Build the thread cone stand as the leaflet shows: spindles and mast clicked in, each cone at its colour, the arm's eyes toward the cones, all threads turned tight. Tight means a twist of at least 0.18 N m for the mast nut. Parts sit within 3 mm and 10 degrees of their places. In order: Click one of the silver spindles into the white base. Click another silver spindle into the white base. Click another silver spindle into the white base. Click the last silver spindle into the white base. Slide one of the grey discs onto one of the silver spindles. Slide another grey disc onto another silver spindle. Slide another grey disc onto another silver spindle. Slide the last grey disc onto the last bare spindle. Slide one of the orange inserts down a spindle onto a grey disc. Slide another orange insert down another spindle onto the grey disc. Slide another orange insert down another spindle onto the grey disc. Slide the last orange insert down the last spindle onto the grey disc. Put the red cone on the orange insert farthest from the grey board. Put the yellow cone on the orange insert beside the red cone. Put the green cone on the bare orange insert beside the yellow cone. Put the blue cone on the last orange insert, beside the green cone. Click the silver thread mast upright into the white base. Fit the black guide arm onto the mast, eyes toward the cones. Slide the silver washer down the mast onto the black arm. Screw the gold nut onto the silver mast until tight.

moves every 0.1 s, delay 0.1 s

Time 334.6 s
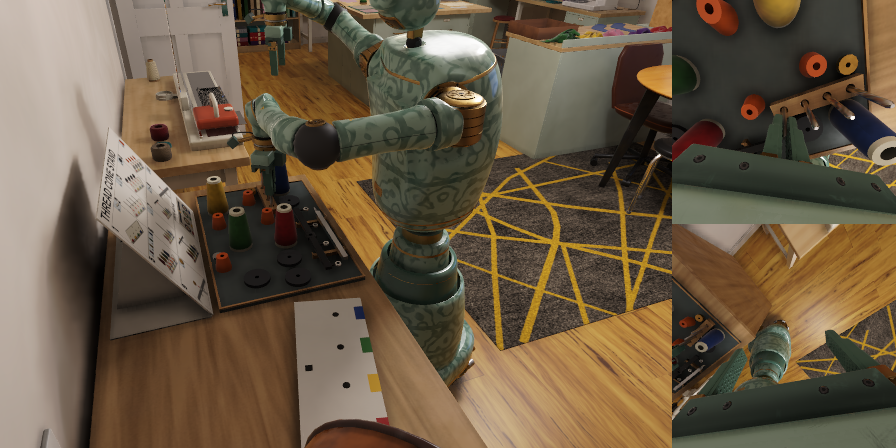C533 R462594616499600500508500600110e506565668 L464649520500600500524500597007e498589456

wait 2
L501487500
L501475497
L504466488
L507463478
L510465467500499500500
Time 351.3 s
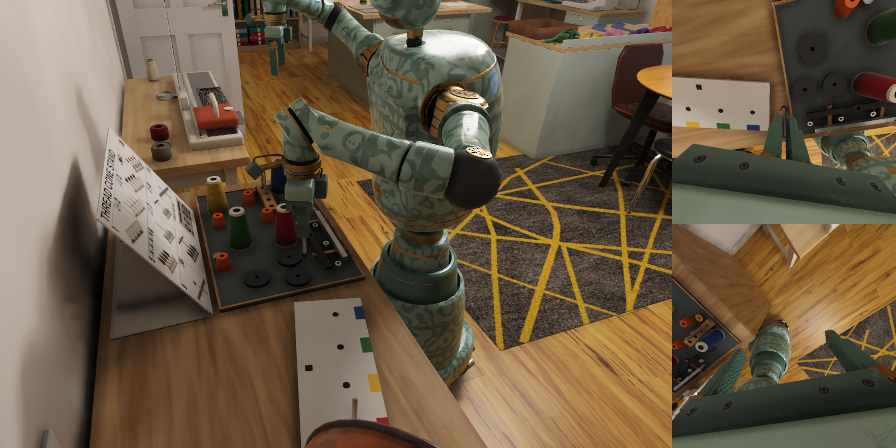C533 R462594616499600500508500600110e506565669 L491625436499600501507499600007e558581407

L517509452500497500500
L517509452500497500500
L517510452499497500500
L517510452499497500500
L517509451499497500500
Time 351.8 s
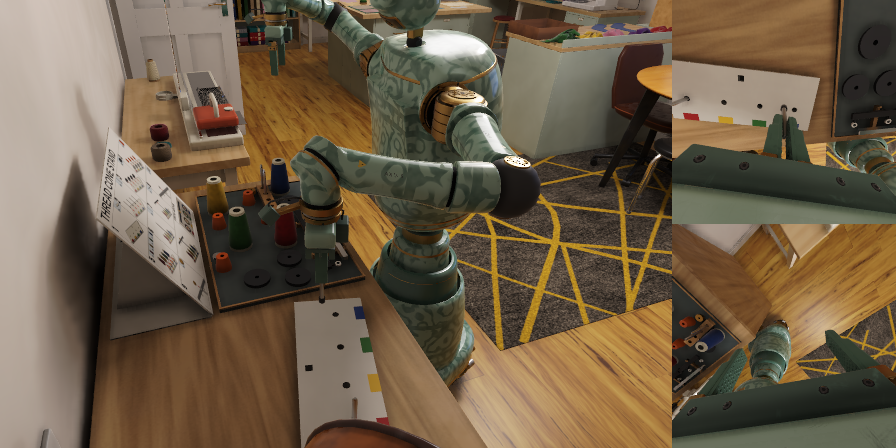C533 R463594616499600500508500600110e506565669 L501631406498600501501499600007e573584406

L517509452499497500500
L517509453499497500500
L514510458
L512512465499499500500
L508512475
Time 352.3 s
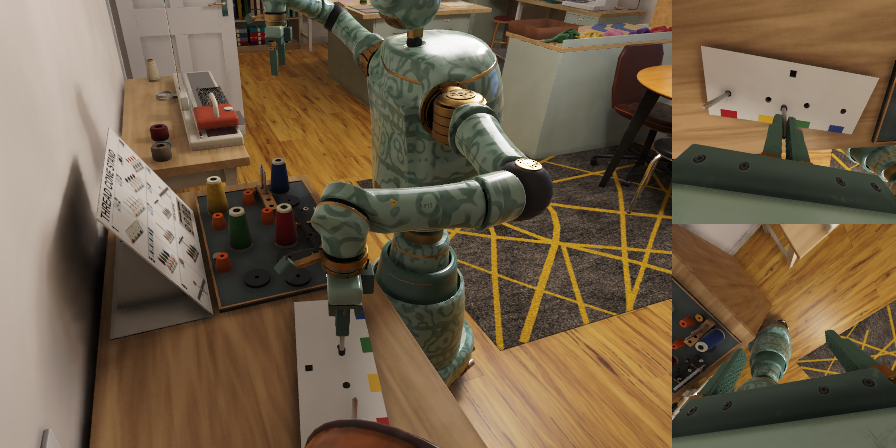C533 R463594616499600500508500600110e506565669 L508636383498600501496499600007e578585406

L505510485
L502506493
hold
L500500500
hold
hold
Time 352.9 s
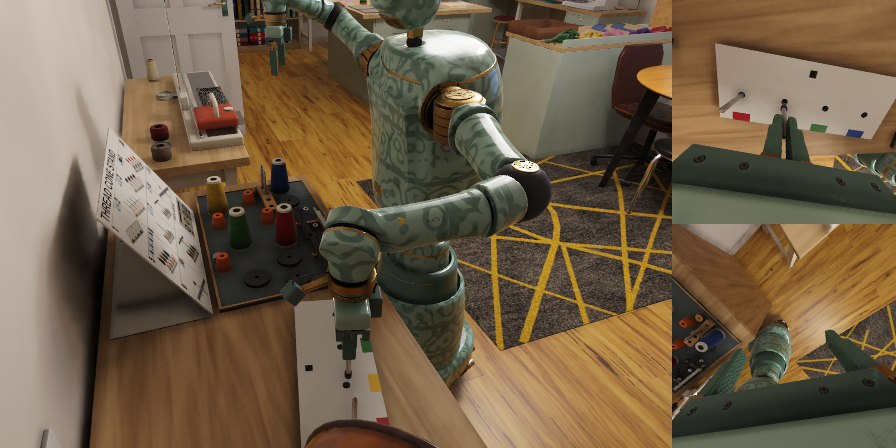C533 R462594616499600500508500600110e506565669 L511641375498600500496500600007e577586406

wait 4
L500500501
L499503501501500501500
L499505500
L499505500
L500504500
